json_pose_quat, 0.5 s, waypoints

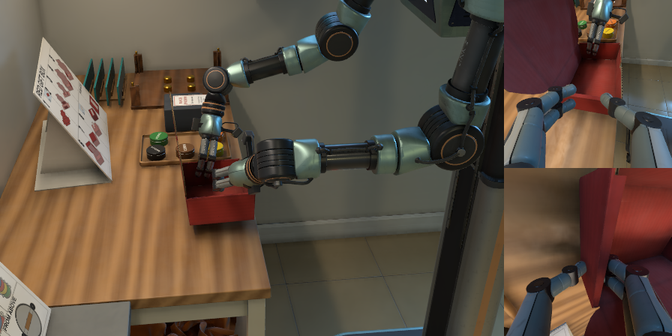R 549 -192 36, 22 48 -85, -14 88 46, 4, tips 0 -9 143, 12 11 145, -12 11 145. L 486 44 145, 29 -73 -62, -96 -23 -17, 34, tips 0 26 146, 12 -25 147, -12 -25 147. Base. Camera 554 1179 834, -8 -86 -50, -100 10 0
{"right": {"position": [0.549, -0.192, 0.036], "rotation": [0.125, -0.043, 0.961, 0.243], "gripper": 0.004, "thumb": [0.000, -0.009, 0.143], "index": [0.012, 0.011, 0.145], "middle": [-0.012, 0.011, 0.145]}, "left": {"position": [0.486, 0.044, 0.145], "rotation": [0.204, 0.684, -0.584, 0.387], "gripper": 0.034, "thumb": [0.000, 0.026, 0.146], "index": [0.012, -0.025, 0.147], "middle": [-0.012, -0.025, 0.147]}, "base": [0.000, 0.000, 0.000]}

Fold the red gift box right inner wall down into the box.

{"right": {"position": [0.548, -0.192, 0.034], "rotation": [0.123, -0.045, 0.966, 0.225], "gripper": 0.000, "thumb": [0.000, 0.014, 0.129], "index": [0.012, -0.009, 0.135], "middle": [-0.012, -0.009, 0.134]}, "left": {"gripper": 0.035, "middle": [-0.012, -0.026, 0.147]}}
